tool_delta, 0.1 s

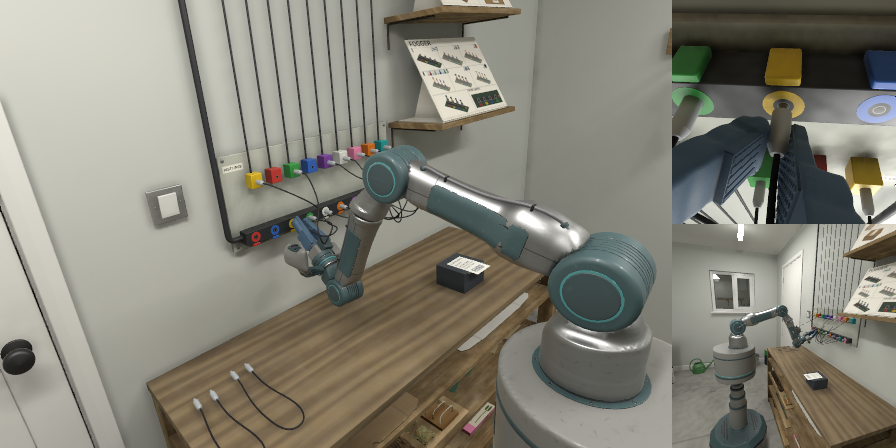R -147 407 1127, -49 -56 67, -66 -26 -71, 11. Base. Camera 716, -3 35 94, 100 9 0

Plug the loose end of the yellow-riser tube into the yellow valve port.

R503500505500500500489 B500500500
